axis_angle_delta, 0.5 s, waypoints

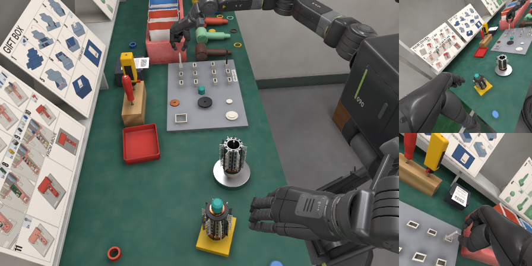R 556 -579 123, 9 -2 -100, 96 -26 9, 7, tips 15 31 124, 16 63 126, 7 43 74, -10 40 66, -21 39 60. L 466 337 334, -11 -14 -98, -80 60 0, 96, tips 15 12 123, 21 -106 124, 4 -106 125, -13 -107 122, -28 -104 102. Base. Camera 654 557 840, -10 -67 -74, -98 18 -3

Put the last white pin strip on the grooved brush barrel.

right position: -0.1 0.0 -2.0; gripper: 0.0; thumb: 0.0 0.6 0.0; index: 0.1 -0.7 0.0; middle: 0.0 0.0 0.0; ring: 0.0 0.0 -0.1; little: 0.0 0.0 0.0
left position: 0.0 0.0 0.0; rotation: 0.99 0.07 -0.11 0.1
base: 0.0 0.0 0.0
